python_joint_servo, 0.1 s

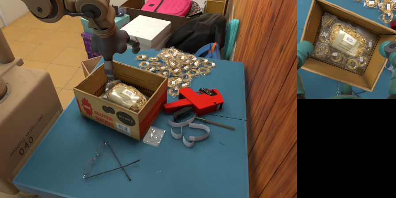R joints -11 12 132 22 87 33, 446 160 241, -1 38 -93, 92 -36 -16, 105, tips 0 -63 120, 54 31 119, -54 31 120. Torso joints 18. Camera 703 -405 630, -20 71 -68, 97 25 -2
arm.servo_j([-0.184, 0.215, 2.311, 0.381, 1.514, 0.578])
arm.gripper.move(0.105)
arm.move_thumb(0.000, -0.063, 0.120)
arm.move_index(0.054, 0.031, 0.119)
arm.move_middle(-0.054, 0.031, 0.120)
torso.move(0.018)

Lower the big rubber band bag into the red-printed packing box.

finish()
